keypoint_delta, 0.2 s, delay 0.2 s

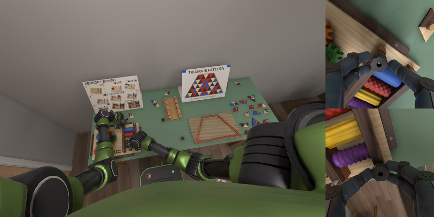R -198 940 201, 1 100 -1, 100 -1 -6, 19, tips 0 -19 144, 12 17 145, -12 18 146. L -316 937 376, 0 100 -1, 77 1 64, 27, tips 0 23 145, 12 -22 147, -12 -21 146. Base. Camera 1025, 0 87 48, 100 0 0

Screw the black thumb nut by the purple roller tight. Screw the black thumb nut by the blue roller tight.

R501483498502500472495500531t500497500i500502500m500503500 L502503497494500473503500535t500488496i500510497m500508498 B500500500
